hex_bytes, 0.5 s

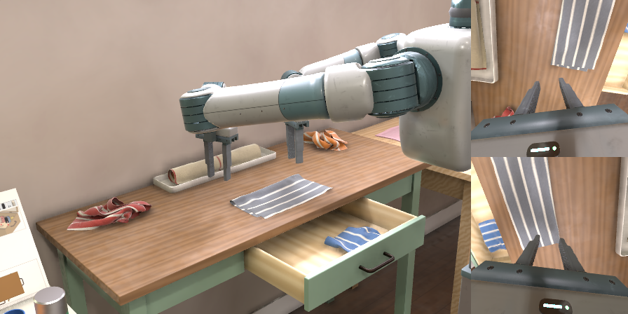R 177 664 1787, 2 100 -4, -34 5 94, 50. L -78 649 1619, 1 100 2, 83 0 -56, 50. Base. Camera 1622, -1 34 94, 100 4 0

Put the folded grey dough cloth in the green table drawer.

8FD6B07EB789830C678935B963170694B86141D7F2800800800
